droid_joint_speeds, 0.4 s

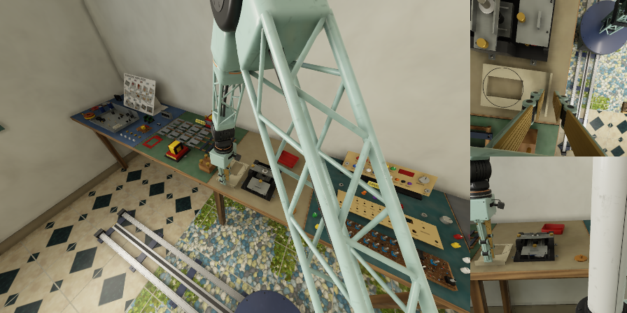R joints -50 46 111 2 24 137, 488 551 49, -2 0 -100, -100 0 2, 25. Torso joints 151. Camera 51 248 782, 61 33 -72, 48 -88 0

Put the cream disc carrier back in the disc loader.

[0.00, 0.04, 0.00, 0.00, -0.04, 0.00, 0.86, 0.000]
